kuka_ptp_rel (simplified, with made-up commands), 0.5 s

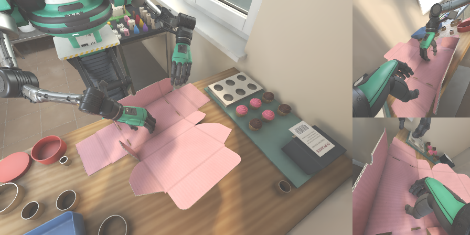R joints 50 14 -51 77 62 -66 -33, 517 51 867, 2 2 -100, 27 96 2, 37, tips 13 24 123, 21 77 125, 4 76 125, -13 77 122, -28 79 109. L joints -6 43 14 124 71 -64 -14, 430 251 959, 14 -27 -95, -83 48 -26, 44, tips 15 -17 124, 21 -76 125, 4 -77 125, -13 -77 122, -27 -79 109. Torso joints 294. Base. Camera 883 3 1397, -51 29 -81, 50 87 0

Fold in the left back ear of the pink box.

R: PTP_REL {A1 -0.03, A2 -0.01, A3 -0.01, A4 -0.06, A5 0.01, A6 0.04, A7 -0.05}
R: GRIP(43.0)
R: SET_thumb({thumb_x 1.5, thumb_y -7.1, thumb_z 1.4})
L: PTP_REL {A1 -11.96, A2 -8.28, A3 6.84, A4 -1.11, A5 12.18, A6 2.84, A7 -22.35}
L: GRIP(44.0)
